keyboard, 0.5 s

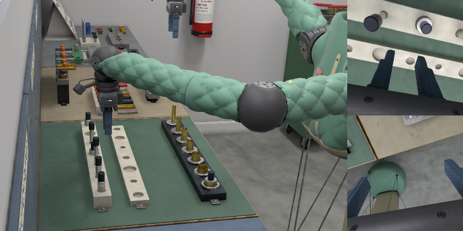R 18 433 2036, 0 100 0, -14 0 99, 110. L -170 607 1447, 1 100 0, -22 0 97, 32. Base. Camera 737, 2 36 93, 100 -5 0

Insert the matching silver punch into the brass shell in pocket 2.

L> a37 f55 w17
